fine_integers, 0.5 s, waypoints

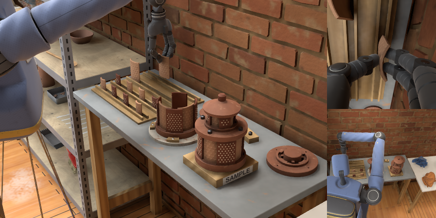R 679 263 135, 5 3 -100, 90 42 6, 4, tips 0 -14 177, 15 12 178, -15 13 178. Base. Camera 332 -1576 826, 16 88 -45, 98 -20 -3
67856,26276,13465,16692,26258,832,361,0,-1357,17659,1517,1237,17809,-1517,1271,17790,0,0,0

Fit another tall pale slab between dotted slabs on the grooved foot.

68199,18459,18669,8443,30262,944,0,0,-197,17160,1517,316,17417,-1517,397,17419,-3,2,3
